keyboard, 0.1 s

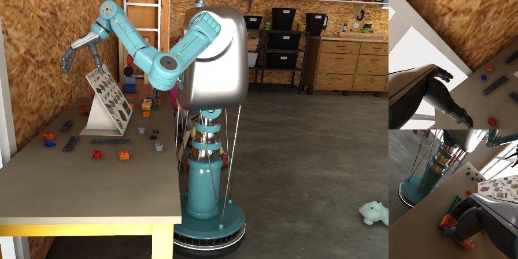R -207 473 2005, 2 100 -1, 6 -1 -100, 26, tips 15 27 124, 21 67 125, 4 68 125. L -382 182 1186, 0 100 0, 99 0 17, 96, tips 15 12 123, 21 -106 124, 4 -106 125. Base. Camera 1223, 1 31 95, 100 -5 0

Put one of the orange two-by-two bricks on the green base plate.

R> x15
